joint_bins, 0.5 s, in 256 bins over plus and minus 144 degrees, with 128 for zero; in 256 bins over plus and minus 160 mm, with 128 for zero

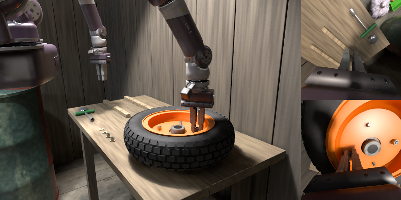R joints -6 61 26 60 -1 33 -40, 535 -140 95, 0 -1 -100, -72 69 -1, 12. L joints 41 35 29 91 0 24 1, 359 452 187, 0 0 -100, -67 74 0, 13. Torso joints 834. Base. Camera 142 -721 380, 36 89 -27, 92 -39 -4

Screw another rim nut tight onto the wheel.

128 128 128 128 128 128 184 18 128 128 128 128 128 128 128 36 128 128 128 128
